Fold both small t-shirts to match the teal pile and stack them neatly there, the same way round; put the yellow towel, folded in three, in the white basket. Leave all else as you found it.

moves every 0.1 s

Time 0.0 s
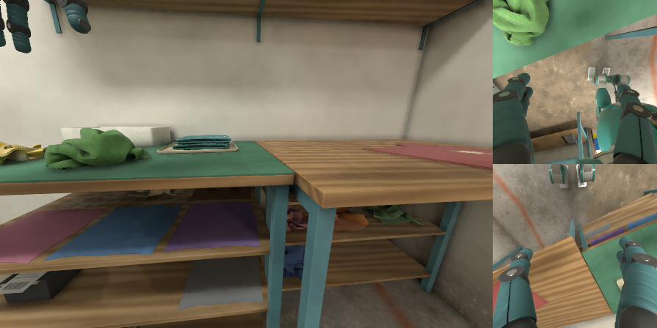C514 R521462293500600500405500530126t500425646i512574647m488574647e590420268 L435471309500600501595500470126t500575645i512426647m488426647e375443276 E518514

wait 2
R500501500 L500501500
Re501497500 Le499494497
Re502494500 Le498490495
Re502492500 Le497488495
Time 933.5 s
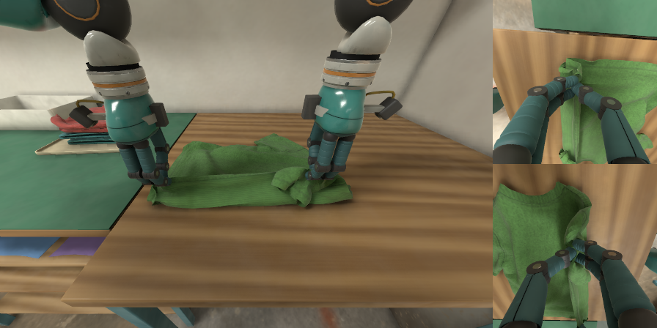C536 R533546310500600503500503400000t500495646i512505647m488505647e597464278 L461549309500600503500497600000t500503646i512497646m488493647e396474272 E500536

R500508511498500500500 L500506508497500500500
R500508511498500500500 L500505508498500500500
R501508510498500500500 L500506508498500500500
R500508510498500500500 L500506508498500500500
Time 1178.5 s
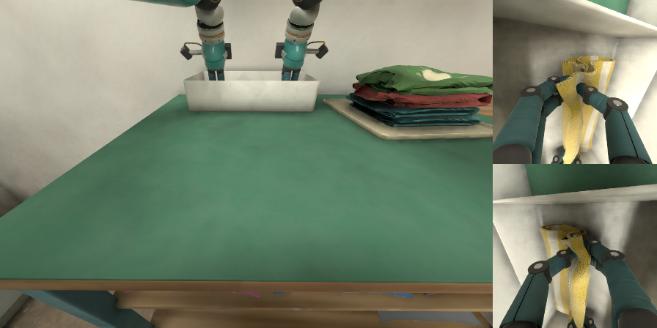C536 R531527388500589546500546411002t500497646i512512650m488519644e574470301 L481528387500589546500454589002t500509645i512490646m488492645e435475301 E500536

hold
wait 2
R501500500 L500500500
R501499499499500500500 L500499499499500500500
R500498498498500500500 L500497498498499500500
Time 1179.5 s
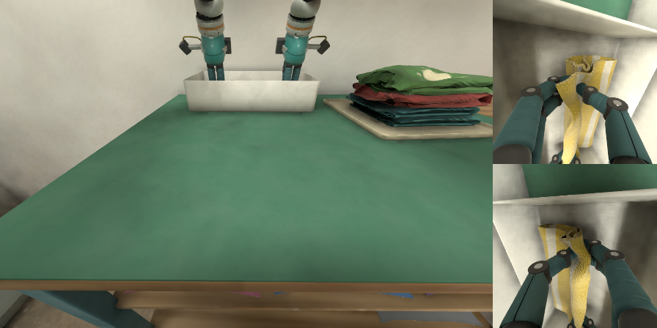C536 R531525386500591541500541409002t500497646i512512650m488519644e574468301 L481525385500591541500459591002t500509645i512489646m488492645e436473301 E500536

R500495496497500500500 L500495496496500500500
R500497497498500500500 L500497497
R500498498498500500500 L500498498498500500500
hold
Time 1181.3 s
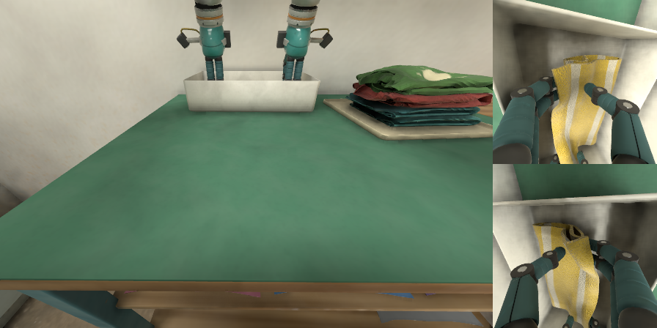C536 R531523383500594534500534406027t500477646i512521647m488521647e573467301 L481523382500594533500467594027t500523645i512478647m488478647e437471302 E500536

R500500498499500500500 L500500498
L500500499499500500500m500501500
R500500499499500500500 L500500499
hold
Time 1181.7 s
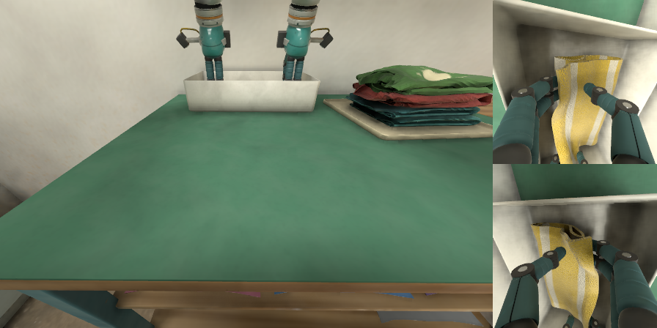C536 R531523382500594533500533406026t500478646i512521647m488521647e573467301 L481523381500595532500468595026t500522645i512479647m488479647e437471302 E500536

hold
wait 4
R500499499499500500500 L500499499499500500500
R500498498497500500500 L500498498497500500500
R500497498496500500500 L500497498496500500500
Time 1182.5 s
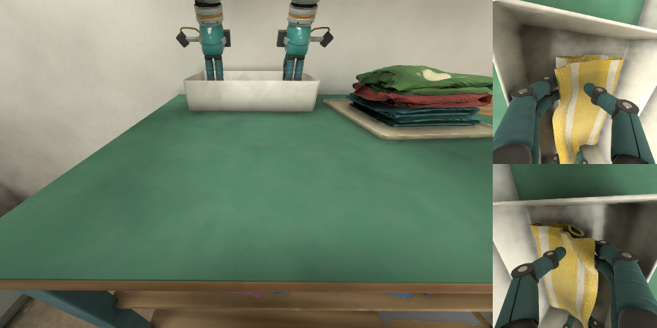C536 R531522381500595531500531405026t500478646i512521647m488521647e573466301 L481523381500595530500470595026t500522645i512479647m488479647e437470302 E500536

R500496497495500499500 L500496497495500500500
R500495496 L500494496
R499493495498500500500 L500493495498500500500
R501493495e505493500 L500493495
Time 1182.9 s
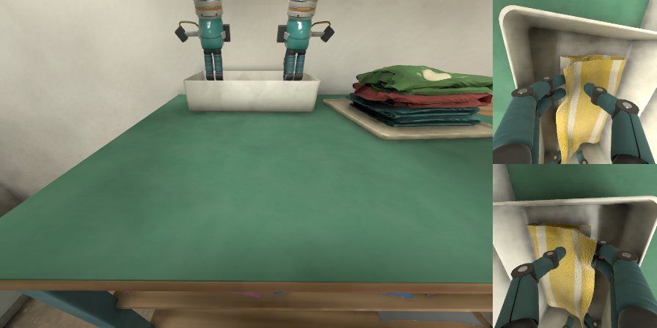C536 R531520380500597526500526403026t500478646i512521647m488521647e571465302 L481521379500597526500474597026t500522645i512479647m488479647e438469302 E500536

R500493496 L501493496
R500493496 L500493496
R500493496 L499493496
R500493496501500500500 L500493495501500500500
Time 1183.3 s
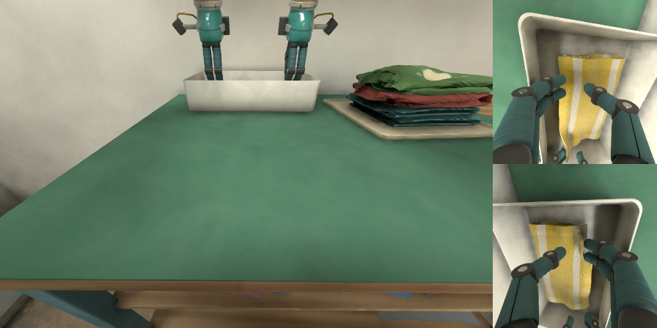C536 R531517378500597526500526403026t500478646i512521647m488521647e573462301 L481518377500597525500475597026t500522645i512479647m488479647e436468302 E500536

R500493495 L501493495
R500493495501500500500 L500493495501500500500
R500493495 L500493495
R500494495501500500500 L500494495501500500500
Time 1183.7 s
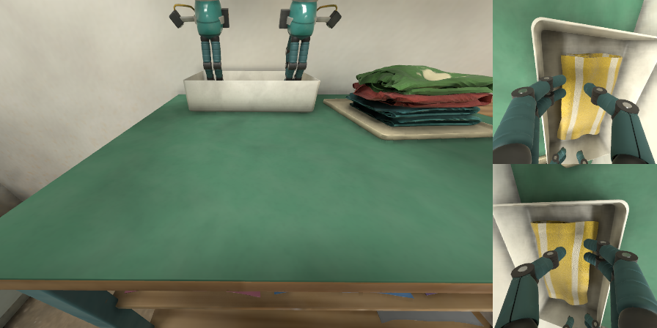C536 R531514376500596527500527404026t500478646i512521647m488521647e576461301 L481514375500596527500473596026t500522645i512479647m488479647e433467302 E500536

R500494495502500500500 L500494495
R500494494 L499494495501500500500
R500494494501500500500 L500494494502500500500
R500494495501500500500 L500495494
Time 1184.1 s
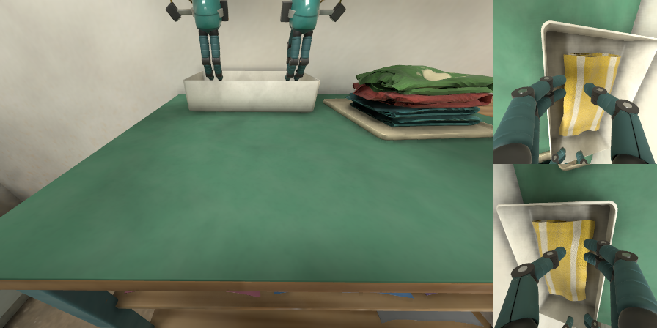C536 R531511374500596530500530404026t500478646i512521647m488521647e580460300 L481512373500596529500471596026t500522645i512479647m488479647e430467302 E500536

R500495496501500500500 L500496496501500500500
R500497497 L500497497
R500498497 L500498498
hold
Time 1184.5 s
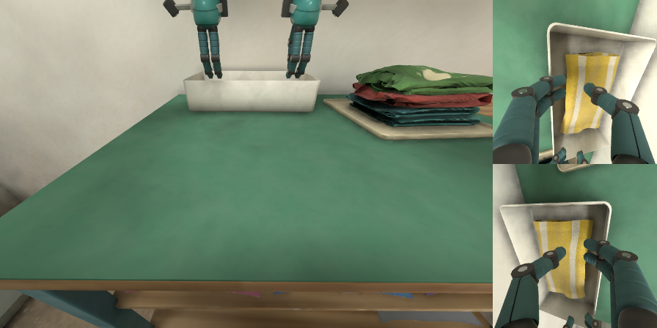C536 R531510372500595531500531405026t500478646i512521647m488521647e581459300 L481510371500595530500470595026t500522645i512479647m488479647e428466301 E500536

hold
hold
R500497499501500500500t500497500i500504500m500504500 L500497498501500500500t500504500i500496500m500496500
R500493496t500488500i500512500m500512500 L500493496t500513500i500487500m500487500
R500489493501500500500t500480500i500520500m500520500 L500489493501500500500t500520500i500479500m500479500
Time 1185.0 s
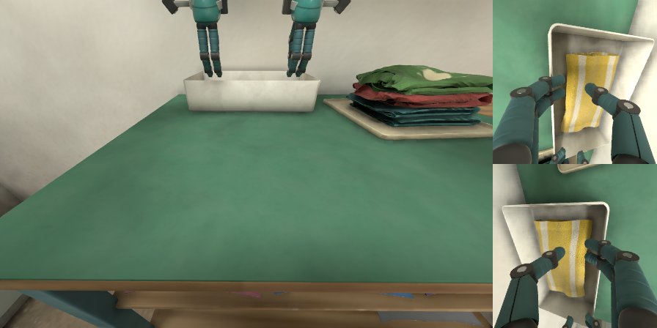C536 R531508371500595531500531405033t500474646i512525647m488525647e582458299 L481509370500595531500469595034t500526645i512475647m488475647e427466301 E500536

R500487491502500500500t500475500i500525500m500525500 L500486491502500500500t500525500i500474500m500474500
R500484489t500473499i500527499m500527499 L500484488t500526500i500473500m500473500
R500483487502500501500m500520499 L500483486502500500500
R500484485503500500500 L500484485503500500500
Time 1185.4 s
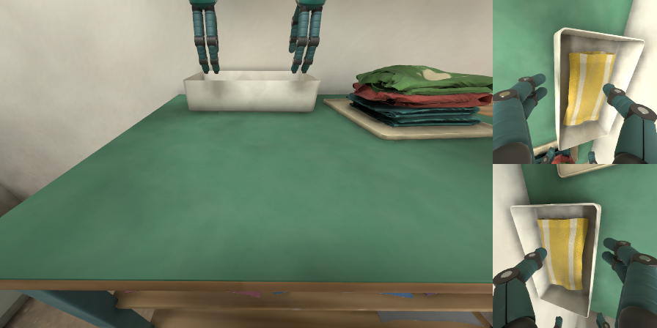C536 R531502367500594534500534406091t500445646i512553647m488553647e587456298 L481502366500594534500466594092t500555646i512446647m488446648e423464301 E500536

R500486483503500500500t500496500 L500486484503500500500m500496499
R500487482503500500500i500502500 L500488482503500501500
R500489481504500500500e514491493 L500489481504500501500t500501500
R500490480504500500500 L500489480504500500500
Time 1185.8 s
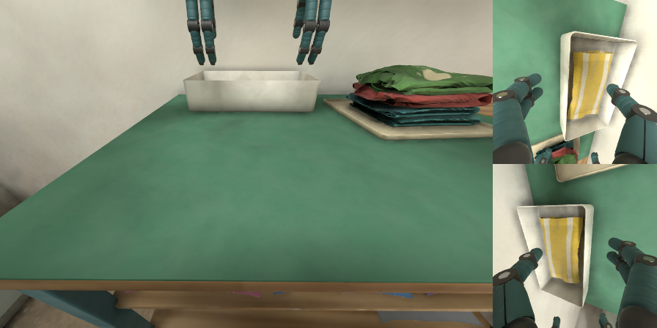C536 R531496359500592540500540408100t500441645i512558646m488558646e592453295 L481497358500592539500461592099t500558646i512442647m488442647e418462299 E500536

R500490478504500500500 L500490479504500500500
R500491477504500500500 L500492478504500500500
R500492478505500500500 L500492478504500500500
R500492478505500500500 L500492477505500500500
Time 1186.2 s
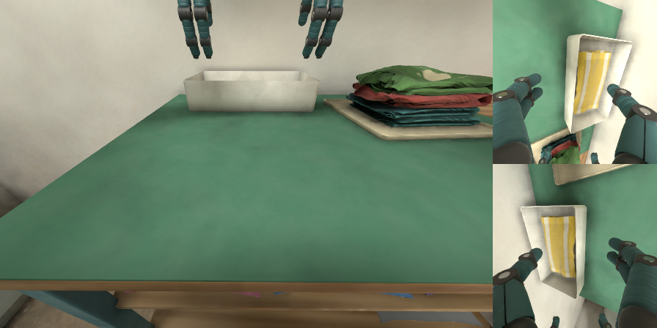C536 R531492350500589546500546411100t500441645i512558646m488558646e598450292 L481493349500589545500455589100t500559646i512442647m488442647e413461298 E500536

R500493477504500500500 L500493477505500500500
R500494477504500500500 L500493477504500500500
R500495478504500500500 L501494478504500500500
R500495478504500500500 L500495478504500500500e493489497
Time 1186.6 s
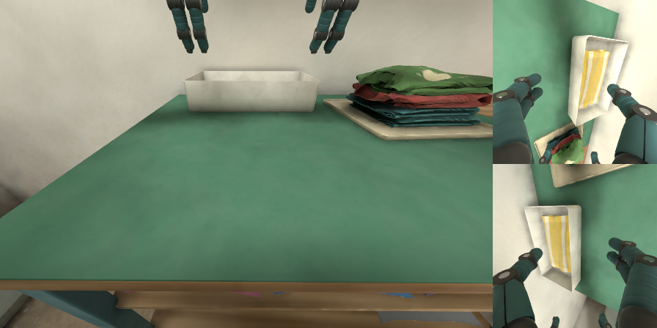C536 R531489340500585552500552415100t500441645i512558646m488558646e602449290 L481490339500586552500448586100t500559646i512442647m488442647e410461296 E500536

R500495477504500500500 L500495478504500500500e492482496
R500495477505500500500 L500495477505500500500e493480496
R500495478505500500500 L500496477505500500500e495481496
R500497480504500500500 L500498480503500500500
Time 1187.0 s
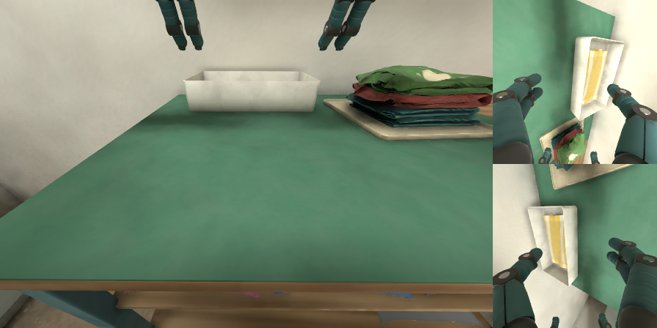C536 R531488331500581558500558419100t500441645i512558646m488558646e605448288 L481488330500581558500442581100t500559646i512442647m488442647e407453295 E500536

R500497483503500500500 L500497484503500500500
R500500487502500500500 L500499487e500495500
R500499491 L500498491502500500500e500491499
R500499495 L500499495
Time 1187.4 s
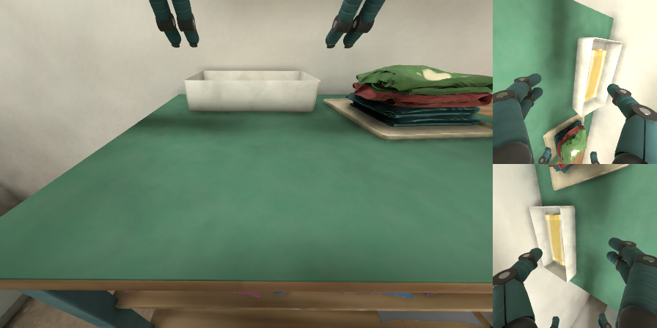C536 R531486325500579561500561421100t500441645i512558646m488558646e605447287 L481486324500579561500439579100t500559646i512442647m488442647e407450294 E500536

hold
R500501500500500500500
hold
hold
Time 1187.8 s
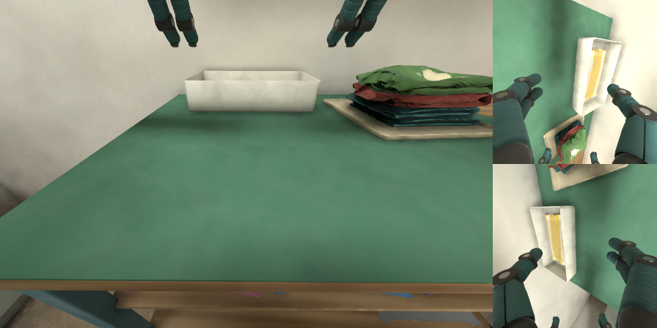C536 R531486324500579561500561421100t500441645i512558646m488558646e605447287 L481486324500579561500439579100t500559646i512442647m488442647e407450294 E500536

hold
hold
hold
hold
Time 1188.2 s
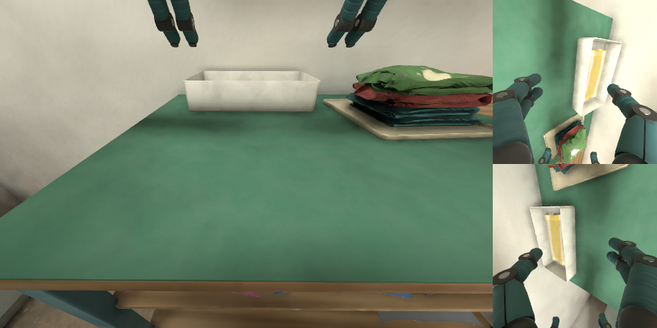C536 R531486324500579561500561421100t500441645i512558646m488558646e605447287 L481486324500579561500439579100t500559646i512442647m488442647e407450294 E500536

hold
hold
